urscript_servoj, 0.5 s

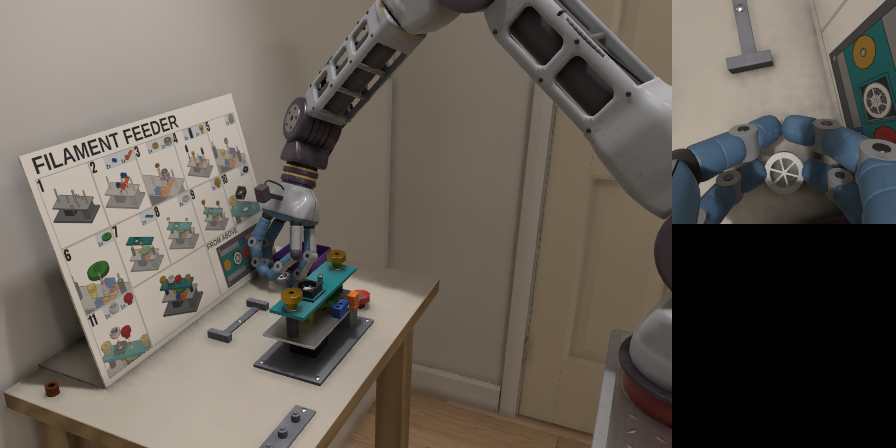R joints 15 44 92 33 51 -27, 904 -51 23, 7 42 -90, 98 -18 0, 0, tips 18 -9 143, 18 7 142, -18 20 146, -18 -20 146. Torso joints 383. Base. Camera 396 762 495, 41 -83 -37, -90 -44 -1
servoj([0.2586, 0.7630, 1.6055, 0.5744, 0.8981, -0.4700])
rq_move(255)
set_thumb([0.018, -0.009, 0.143])
set_index([0.018, 0.007, 0.142])
set_middle([-0.018, 0.020, 0.146])
set_ring([-0.018, -0.020, 0.146])
set_torso([0.383])
set_base([0.000, 0.000, 0.0000])

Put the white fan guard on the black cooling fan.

servoj([0.2097, 0.5883, 1.7061, 0.5480, 0.9555, -0.4138])
set_index([0.018, 0.006, 0.141])
set_middle([-0.018, 0.006, 0.141])
set_ring([-0.018, -0.005, 0.141])
set_base([0.000, 0.000, 0.0001])
